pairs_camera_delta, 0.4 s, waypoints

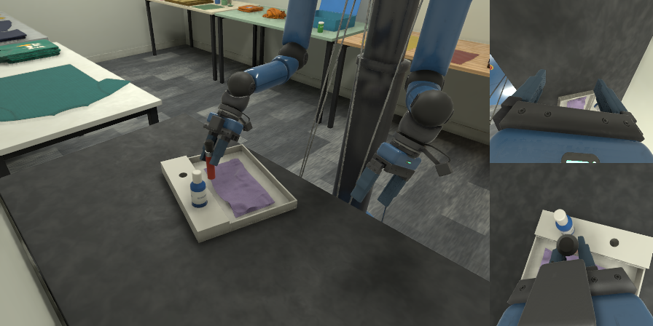R -98 -11 925, -39 92 0, -79 -34 50, 26. L 289 77 754, -42 85 34, -80 -16 -58, 94. Base. Camera 1434, 1 -83 -56

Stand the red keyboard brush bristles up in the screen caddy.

R: position x=-93 y=-22 z=+69 rotation rx=+0.0 ry=+8.7 rz=+5.9 grip=-26 | L: position x=+0 y=+0 z=+0 rotation rx=+0.0 ry=+0.0 rz=-0.1 | base forward=+0 left=+0 turn_left=+0.0
